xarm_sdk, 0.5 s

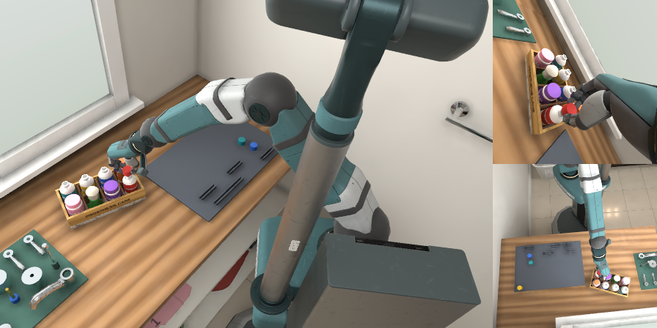R 307 593 129, 16 -3 -99, 20 98 0, 19, tips 15 29 124, 25 63 125, 7 64 125. Base. Camera -402 282 1013, 67 -3 -75, 8 -99 11
arm.set_servo_cartesian([307.1, 592.7, 129.0, 179.9, 9.1, 168.7])
arm.set_gripper_position(172)
arm.move_thumb(15.0, 29.1, 124.3)
arm.move_index(24.6, 63.5, 125.4)
arm.move_middle(6.5, 63.6, 124.6)
base.move(0.0, 0.0, 0.0)

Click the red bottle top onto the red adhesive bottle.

arm.set_servo_cartesian([306.6, 592.1, 112.2, 179.9, 9.1, 168.7])
arm.set_gripper_position(42)
arm.move_thumb(16.5, 39.3, 121.8)
arm.move_index(22.6, 56.5, 123.4)
arm.move_middle(6.4, 59.6, 123.0)
base.move(0.1, 0.0, 0.0)
